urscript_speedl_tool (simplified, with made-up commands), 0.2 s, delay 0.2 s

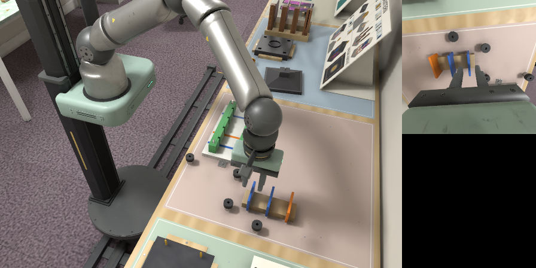R 119 671 496, 0 100 0, -94 0 35, 28. Camera 754, -1 71 71, 100 2 0

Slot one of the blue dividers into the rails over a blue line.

speedl(in_tool([-0.001, 0.000, 0.070, 0.00, 0.00, 0.00]), a=5)
rq_move(189)
